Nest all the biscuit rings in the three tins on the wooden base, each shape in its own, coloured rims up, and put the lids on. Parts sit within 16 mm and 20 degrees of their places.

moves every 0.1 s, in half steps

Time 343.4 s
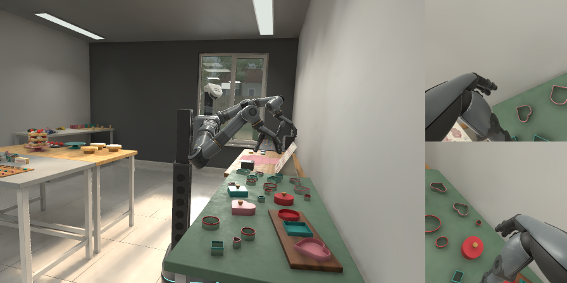C507 R575548567499600499600501497096t517487622i529606624m506607625r482607621e486562563 L628536662499600500400499503096t517513622i529394623m506393625r482393621e569488746

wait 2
Lr501511502
Lr504542495
Lr505563468
Lr504551450
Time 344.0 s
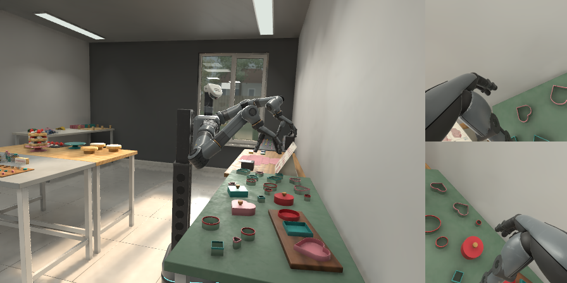C507 R575548567499600499600501497096t517487622i529606624m506607625r482607621e486562563 L628536662499600500400499503096t517513622i529394623m506393625r486437614e569488746

Lr501523457
hold
Lr500501493
Lr500500495
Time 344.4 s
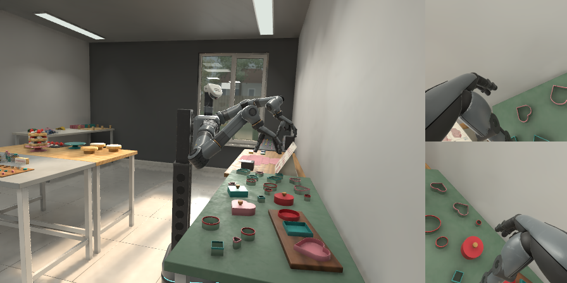C507 R575548567499600499600501497096t517487622i529606624m506607625r482607621e486562563 L628536662499600500400499503096t517513622i529394623m506393625r487461571e569488746

Lr500499496
Rr501490501
Rr504458495
Rr505437468
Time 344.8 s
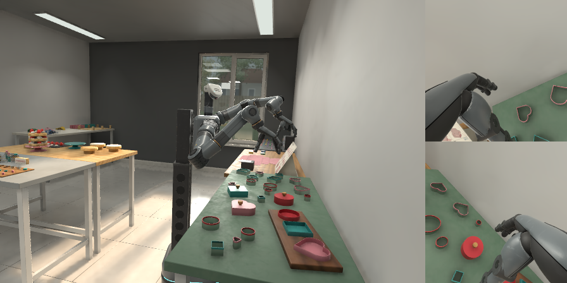C507 R575548567499600499600501497096t517487622i529606624m506607625r484590622e486562563 L628536662499600500400499503096t517513622i529394623m506393625r487460567e569488746

Rr504449449
Rr501477455
Rr500497477
Rr500500492
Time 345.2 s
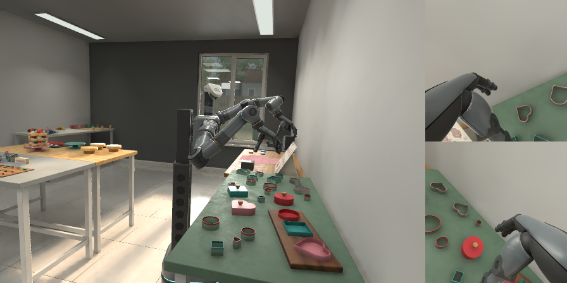C507 R575548567499600499600501497096t517487622i529606624m506607625r487540570e486562563 L628536662499600500400499503096t517513622i529394623m506393625r487460567e569488746

Rr500500497
B498500497
B494500489
B487500478
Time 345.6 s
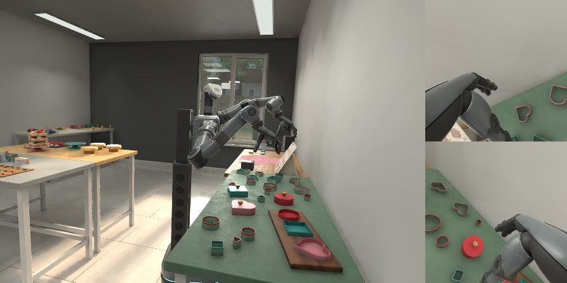C507 R574548566499600499600501496096t517487622i529606623m506607625r487540567e484562563 L627536661499600500400499504096t517513622i529394623m506393625r487460567e569488745

R494498497 B481501466
R490498497 L491496495 B474501456
B469501448
B464502442
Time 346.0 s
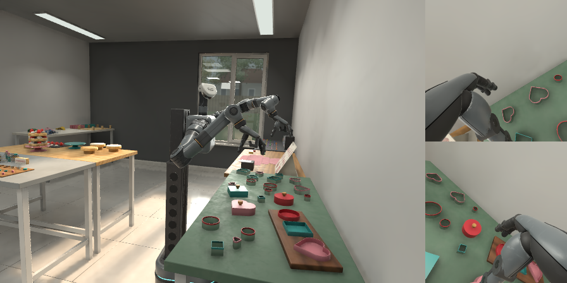C507 R547548556499600500599501484096t517487622i529606623m506607625r487540567e458562564 L612536643499600500401499516096t517513622i529394623m506393625r487460567e565488735

R496498501 B461502435
B457503429
B455503425
L496498499 B453504421
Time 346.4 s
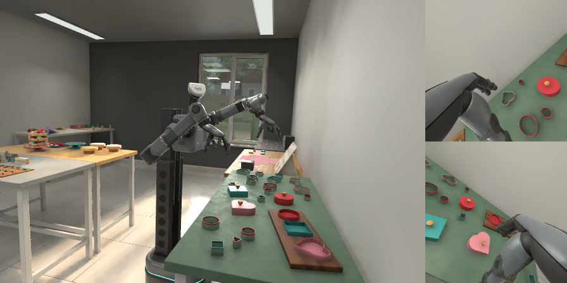C507 R501548548499600500593501463096t517487622i529606623m506607625r487540567e415562575 L583536619499600500407499537096t517513622i529394623m506393625r487460567e556488718

B452504422
B452504422
B453504425
B455503427
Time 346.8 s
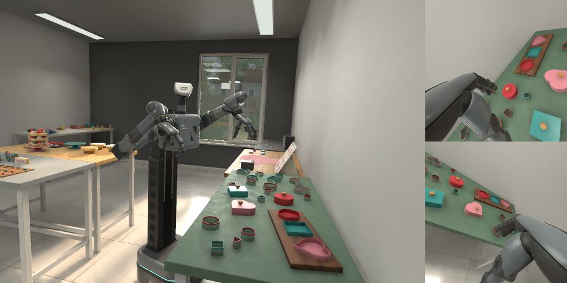C507 R446548550499600500581501442096t517487622i529606623m506607625r487540567e371562597 L543536599499600500418499558096t517513622i529394623m506393625r487460567e542488702

B458503432
B461503437
B466502444
L504500501 B471502454
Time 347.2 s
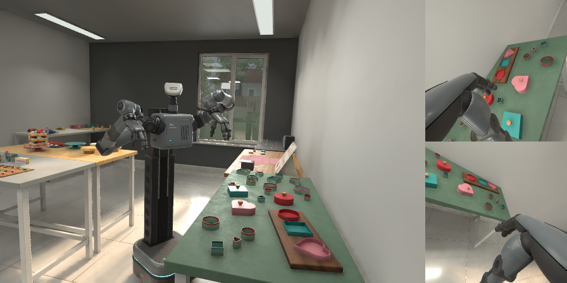C507 R403548562500600500568500427096t517487622i529606623m506607625r487540567e339562623 L508535591500600500432500573096t517513622i529394623m506393625r487460567e527488692

R506500499 B476502463
R508500499 L508502501 B482501472
B488501483
R506500499 L506502499 B495501492
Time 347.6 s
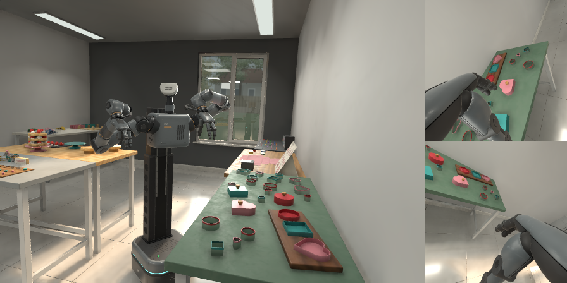C507 R385548571500600500561500421096t517487622i529606623m506607625r487540567e326562637 L492535591500600500438500579096t517513622i529394623m506393625r487460567e520488690

B502501494
B510501491
B517500484
L503502496 B524500476
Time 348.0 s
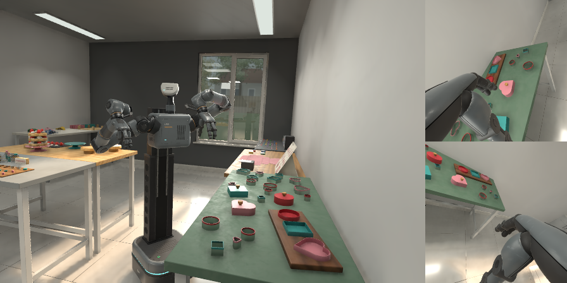C507 R386548569499600500560500420096t517487622i529606623m506607625r487540567e327562635 L493535587499600500439500579096t517513622i529394623m506393625r487460567e522488685

R499502496 B531500470
L499502496 B537499466
L501502496 B544499460
B550498457
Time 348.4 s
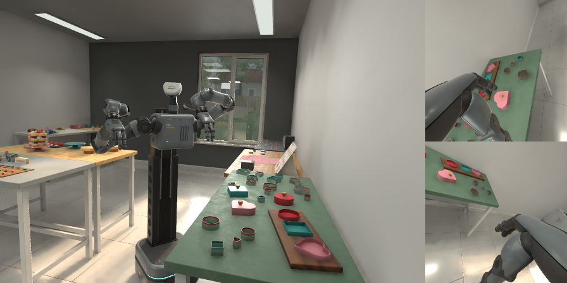C507 R383548559499600500553500415096t517487622i529606623m506607625r487540567e330562630 L491535568499600500446500584096t517513622i529394623m506393625r487460567e528488664

B555497454
B559497450
B563496449
B567496447
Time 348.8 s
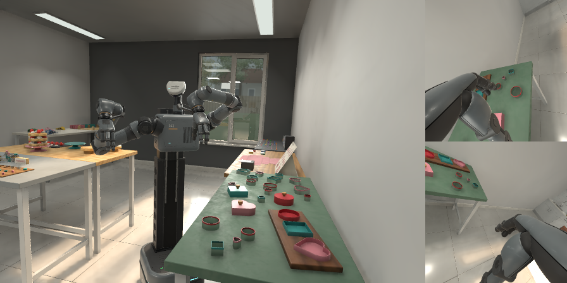C507 R376548544499600500541500409096t517487622i529606623m506607625r487540567e333562622 L485535538499600500459500591096t517513622i529394623m506393625r487460567e534488628

B569495446
R498502498 B570495447
B571495447
L496500499 B571496449
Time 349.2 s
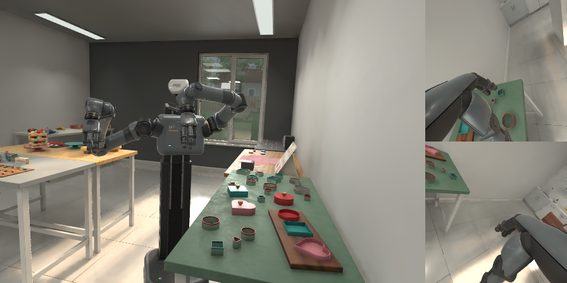C507 R365548527499600500525501403096t517487622i529606623m506607625r487540567e336562612 L471536503499600500474499597096t517513622i529394623m506393625r487460567e535488583

B571496449
B570496449
B567496451
B564496454
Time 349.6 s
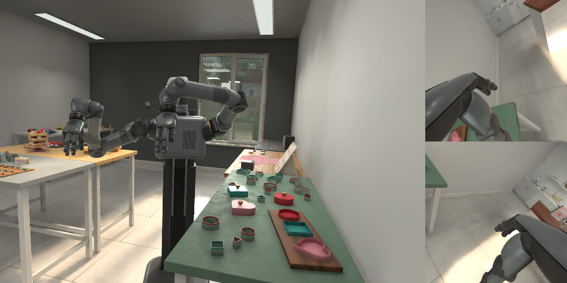C507 R352548512499600501510501400096t517487622i529606623m506607625r487540567e337562600 L453536471499600501490499600096t517513622i529394623m506393625r487460567e529488540

B559496458
R499498504 B555497461
B550497466
R502498502 B545498470
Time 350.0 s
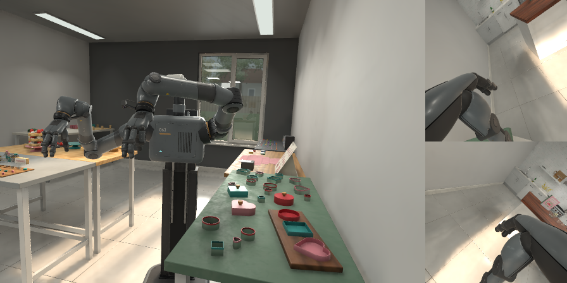C507 R340548501500600501497501400096t517487622i529606623m506607625r487540567e336562591 L434536448500600501503499600096t517513622i529394623m506393625r487460567e519488507

L504498503 B538498474
B532498479
B525499483
R501498504 B518499490
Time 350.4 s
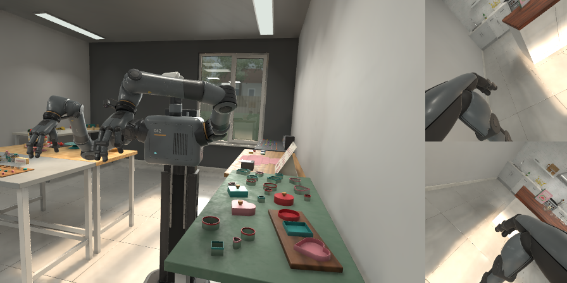C507 R332548496500600501489501401096t517487622i529606623m506607625r487540567e335562585 L422536435500600501511499599096t517513622i529394623m506393625r487460567e511488488

B510499495
hold
hold
hold
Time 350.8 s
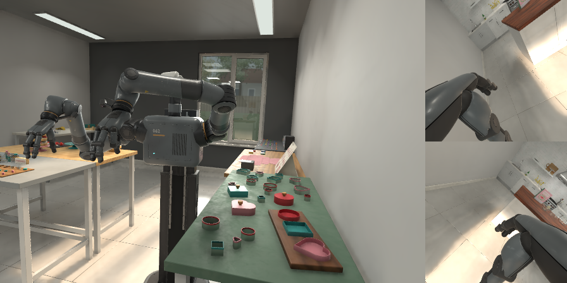C507 R332548494500600501489501401096t517487622i529606623m506607625r487540567e335562583 L422536433500600501511499599096t517513622i529394623m506393625r487460567e510488485

hold
hold
hold
hold
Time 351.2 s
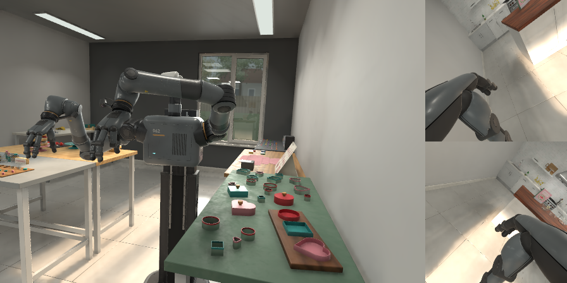C507 R331548494500600501488501401096t517487622i529606623m506607625r487540567e335562584 L421536433500600501512499599096t517513622i529394623m506393625r487460567e510488485

hold
hold
hold
B500500501
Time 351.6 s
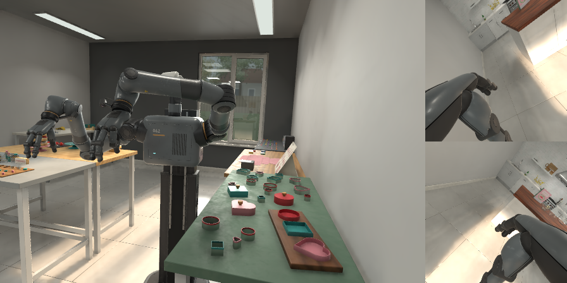C507 R331548495500600501488501401096t517487622i529606623m506607625r487540567e335562584 L421536434500600501512499599096t517513622i529394623m506393625r487460567e510488485

B500500505
B500500513
B500500523
L504500499 B501500532
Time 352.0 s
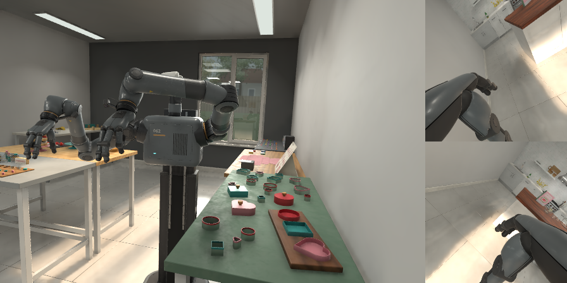C507 R335548489500600500493500400096t517487622i529606623m506607625r487540567e335562580 L427536432500600500507500600096t517513622i529394623m506393625r487460567e513488487

R504498497 B501500539
B501500545
L502500500 B501500551
B502500557
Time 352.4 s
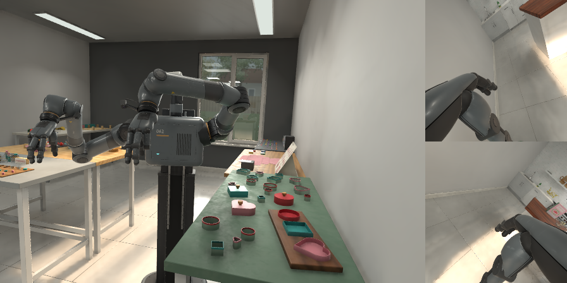C507 R349548472499600501507501400096t517487622i529606623m506607625r487540567e335561564 L448536429500600501493499600096t517513622i529394623m506393625r487460567e525488495

B502500563
R502500498 B502500569
L504500499 B502500573
B502500577
